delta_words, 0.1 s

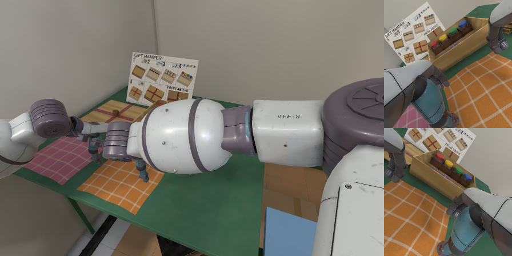R -131 514 446, 1 100 0, 39 0 92, 75, tips 21 10 153, 29 105 155, 6 106 154. L -317 512 518, 0 100 -1, -39 0 -92, 75, tips 21 -10 153, 30 -105 154, 6 -106 154. Base. Camera 1376, 1 60 80, 100 -1 0

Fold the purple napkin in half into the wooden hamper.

R left 3 down 7 near 6 tipaway 0 open 1t500500500i500500500m500499500 L left 3 down 7 near 7 tipaway 0 open 1t500500500i500500500m500500500 B500500500
